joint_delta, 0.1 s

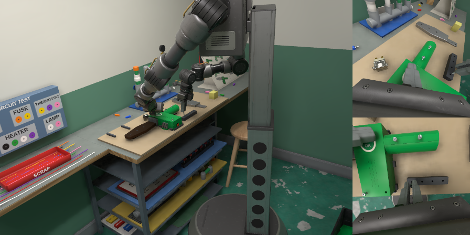R joints -12 17 -21 110 -30 -82 70, 325 -216 79, 20 -5 -98, -24 -97 0, 8. L joints 43 -10 -88 32 -26 16 28, 468 -183 79, 2 -80 -60, -100 -2 -1, 0. Torso joints 945. Base. Camera -134 1411 797, 27 -87 -41, -96 -26 -8

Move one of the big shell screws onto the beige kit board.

R522544431497537519540492 L500486490468497508501500 B500500500
